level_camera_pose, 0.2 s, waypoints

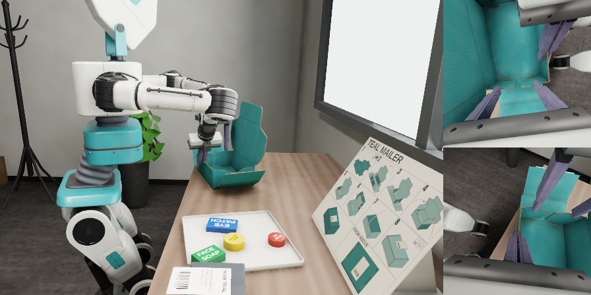R -84 421 1301, -15 86 49, 95 -1 31, 2. L -25 380 1399, 3 100 1, -95 3 -31, 92. Base. Camera 1249, 0 26 97, 100 -1 0
R479605575485586549595499531002 L494595600503600501405503469092 B500500500

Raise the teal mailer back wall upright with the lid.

R479607575484587547595500531000 L493597599501600500405501469074
